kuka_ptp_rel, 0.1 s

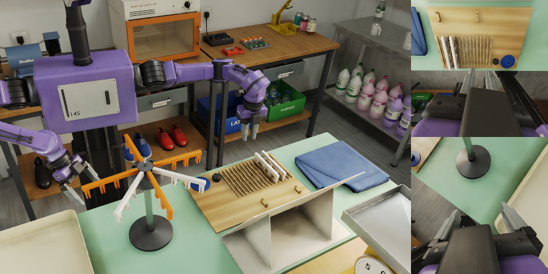R joints 125 46 45 140 50 40 -136, 391 -61 130, 34 44 -83, 78 -62 -1, 94. L joints 136 95 62 103 -37 -138 59, 399 515 243, 0 0 -100, -5 -100 0, 24. Torso joints 824. Base. Camera 1311 -13 1006, -74 29 -60, 34 94 3

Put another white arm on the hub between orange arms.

R: PTP_REL {A1 0.08, A2 0.03, A3 0.00, A4 0.04, A5 0.08, A6 0.01, A7 -0.05}
L: PTP_REL {A1 -2.06, A2 3.19, A3 1.05, A4 -0.37, A5 -3.91, A6 2.01, A7 -3.01}
